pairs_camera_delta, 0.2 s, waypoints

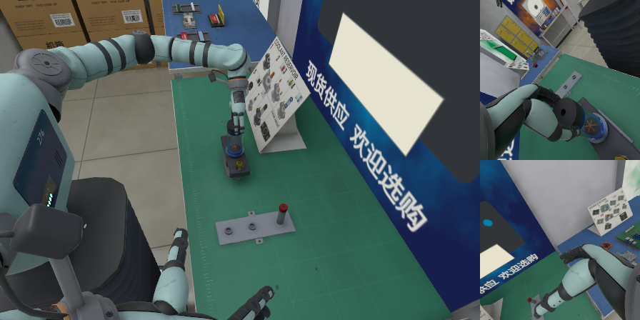R -18 104 275, 26 -28 92, 81 58 -5, 81, tips 13 -10 103, 18 89 104, 3 90 105. L -11 -113 930, -2 68 73, -18 -72 67, 46, tips 18 -10 105, 19 -71 106, 4 -67 105. Base. Camera 801, 3 -67 -74

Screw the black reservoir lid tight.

R: position x=-4 y=-1 z=-1 rotation rx=+0.0 ry=+0.0 rz=-0.1 | L: position x=-4 y=-1 z=-1 rotation rx=+0.2 ry=-1.3 rz=-1.3 grip=-14 thumb thumb_x=-10 thumb_y=-21 thumb_z=-4 index index_x=+0 index_y=+12 index_z=-1 middle middle_x=+2 middle_y=+9 middle_z=-2 | base forward=+0 left=+0 turn_left=+0.0
